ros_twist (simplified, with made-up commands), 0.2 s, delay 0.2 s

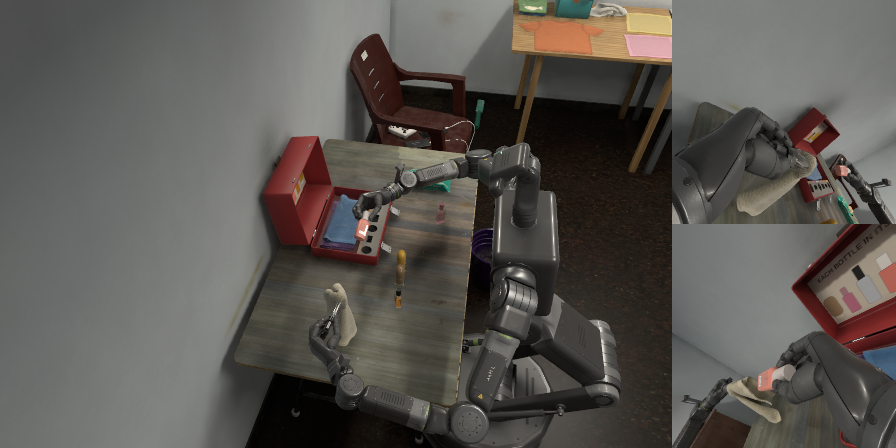R 512 -135 964, 1 100 -9, 100 0 0, 17, tips 15 31 124, 21 61 125, 5 64 124, -12 58 122, -28 60 109. L 529 298 957, -1 -100 -4, -100 1 0, 13, tips 16 -31 124, 21 -57 125, 3 -62 125, -13 -54 121, -28 -55 109. Base. Camera 248 1167 2257, 19 -68 -71, -97 -23 -4

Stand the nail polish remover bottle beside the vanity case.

right_twist: {linear: {x: 0.000, y: -0.003, z: -0.001}, angular: {x: 0.00, y: 0.00, z: 0.00}}
right_gripper: {position: 0.002}
right_thumb: {thumb_x: 0.006, thumb_y: 0.008, thumb_z: -0.004}
right_index: {index_x: 0.000, index_y: 0.000, index_z: 0.000}
right_middle: {middle_x: 0.000, middle_y: 0.000, middle_z: 0.000}
right_ring: {ring_x: 0.000, ring_y: 0.000, ring_z: 0.000}
right_little: {little_x: 0.000, little_y: 0.000, little_z: 0.000}
left_twist: {linear: {x: 0.000, y: 0.005, z: -0.003}, angular: {x: 0.00, y: 0.00, z: 0.00}}
left_gripper: {position: 0.000}
left_thumb: {thumb_x: -0.006, thumb_y: -0.001, thumb_z: -0.002}
left_index: {index_x: 0.000, index_y: 0.000, index_z: 0.000}
left_middle: {middle_x: 0.000, middle_y: 0.000, middle_z: 0.000}
left_ring: {ring_x: 0.000, ring_y: 0.000, ring_z: 0.000}
left_little: {little_x: 0.000, little_y: 0.000, little_z: 0.000}
cmd_vel: {linear: {x: 0.000, y: 0.000}, angular: {z: 0.00}}
